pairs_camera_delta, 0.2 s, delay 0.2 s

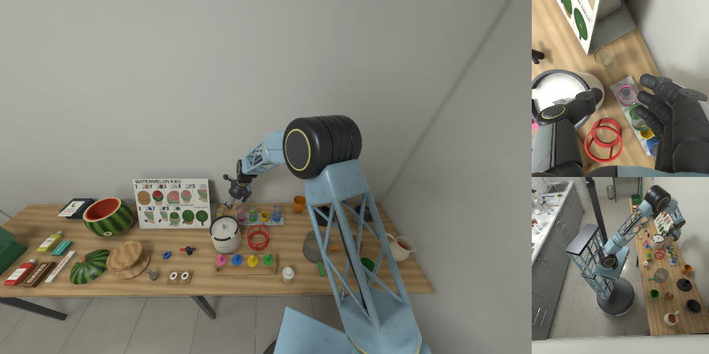R -168 133 978, -32 61 73, 51 -54 67, 58, tips 0 -42 175, 30 39 178, 0 39 178, -30 39 178. Base. Head 22 41. Camera 932, 0 -75 -66

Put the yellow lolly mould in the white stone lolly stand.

position x=-79 y=+16 z=+17 rotation rx=-3.0 ry=+11.0 rz=-0.9 grip=+1 thumb thumb_x=+0 thumb_y=+0 thumb_z=+0 index index_x=+0 index_y=+0 index_z=+0 middle middle_x=+0 middle_y=+0 middle_z=+0 ring ring_x=+0 ring_y=-1 ring_z=+0 | base forward=+0 left=+0 turn_left=+0.0
